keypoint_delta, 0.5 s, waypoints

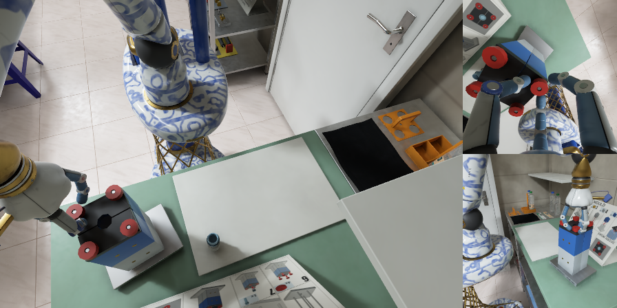R -279 455 134, 0 100 0, -67 0 74, 35, tips 0 -26 146, 25 10 146, -20 14 146. Base. Camera 1535, 2 87 50, 100 -3 0

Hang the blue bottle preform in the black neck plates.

R500500500505500494494500506t500496501i501505500m494502501 B500500500
